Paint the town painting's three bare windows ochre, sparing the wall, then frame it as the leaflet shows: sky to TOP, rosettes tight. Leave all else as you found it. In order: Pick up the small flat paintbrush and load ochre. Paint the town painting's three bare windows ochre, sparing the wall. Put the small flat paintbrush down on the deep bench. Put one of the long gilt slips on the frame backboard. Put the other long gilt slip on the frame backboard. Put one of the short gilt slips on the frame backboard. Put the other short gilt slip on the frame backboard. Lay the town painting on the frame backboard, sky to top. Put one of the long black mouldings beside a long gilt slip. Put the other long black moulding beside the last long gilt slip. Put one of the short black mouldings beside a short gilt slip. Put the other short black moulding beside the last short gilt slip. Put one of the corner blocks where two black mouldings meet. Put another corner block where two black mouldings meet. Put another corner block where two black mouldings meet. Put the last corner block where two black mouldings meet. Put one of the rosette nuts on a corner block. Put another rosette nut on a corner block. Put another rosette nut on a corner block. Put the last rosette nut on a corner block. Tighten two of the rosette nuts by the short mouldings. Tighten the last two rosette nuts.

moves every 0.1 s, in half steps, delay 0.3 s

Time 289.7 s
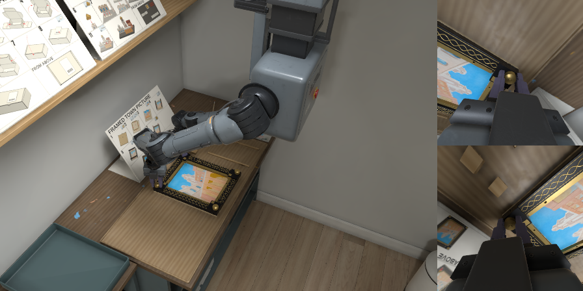C543 R458838591500600500552500414025e540755570 L432838538500600500400500507025e453726481

hold
hold
hold
hold
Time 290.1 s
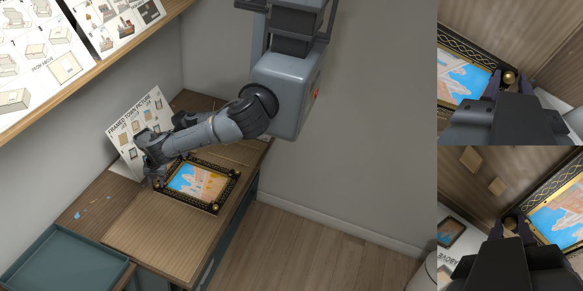C543 R458838591500600500552500415040e540755570 L431837538500600500400500508040e453726481

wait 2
R500482500 L500484500
R500466500 L500468500
R500464500 L498462499
R502468499 L500466500
R502482499 L500482500
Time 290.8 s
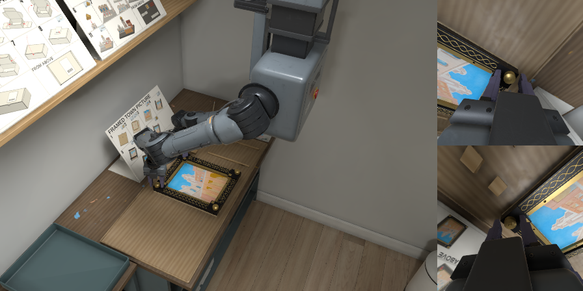C543 R458836591500600500552500415041e540755570 L432836538500600499400500508040e452725480

L500494500
R500500500
hold
hold
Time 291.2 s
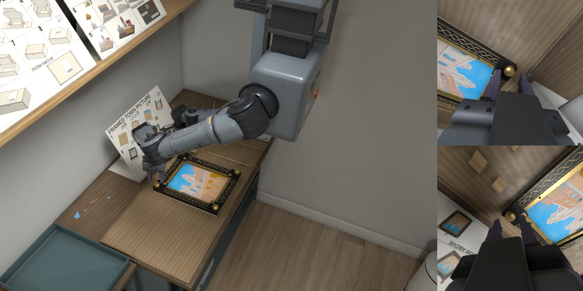C543 R458829591500600500552500414041e542756571 L432829538499600500400499508040e450723477

B493500500
B480500500
B466500501
B454500501
B446500500
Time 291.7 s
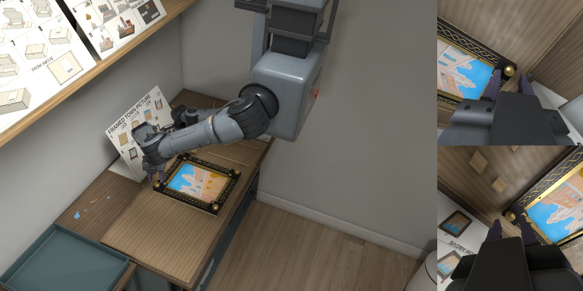C543 R459829591500600500552500415041e545756570 L432829537499600500400499508040e453723475

B442500500
B442500500
L500500500 B445500500
B452500500
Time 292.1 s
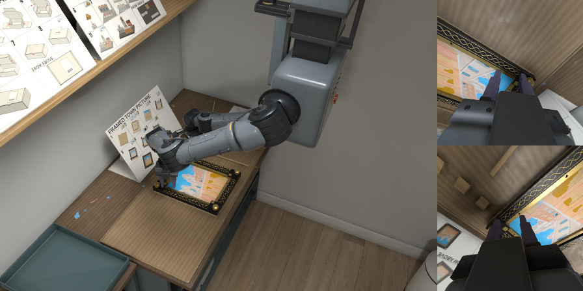C543 R475829582500600500552500415041e560756562 L449829529500600499400500508040e468723468

B463500501
B475500501
B489500500
hold
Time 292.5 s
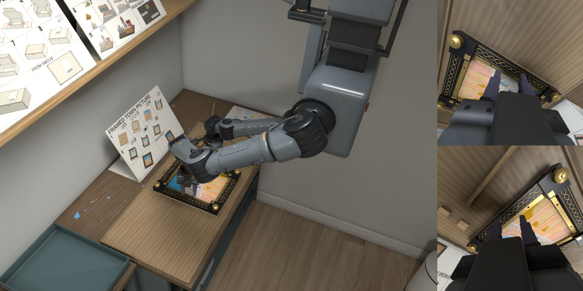C543 R498830571500600500552500415041e582756552 L472829518500600499400500508040e490723457

hold
hold
hold
hold
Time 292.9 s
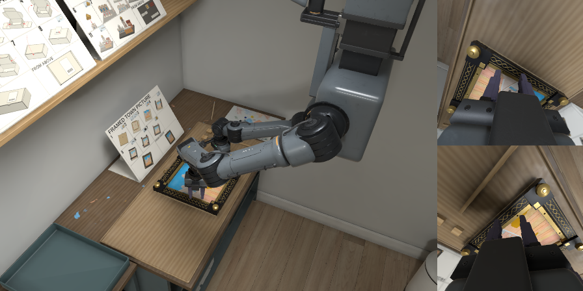C543 R504830568500600500552500415041e588756549 L478829515499600500400500508040e496723454

hold
R500500500500464500500 L500500500500464500500
R500500500500428500500 L500500500500426500500
R502500501500410500500 L502502499500408500500
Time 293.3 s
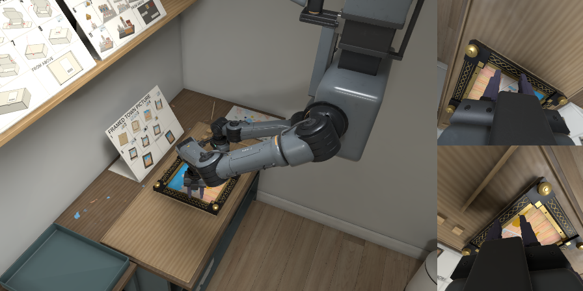C543 R503829569500600500552500415041e588756549 L477829515500600499400500508040e495723454

R500500500500402500500 L500500500500402500500
R500500500500400500500 L500500500501398502500
R498500501498400501500 L500500500501398502500
R500500500498398501500 L500500500500398500500
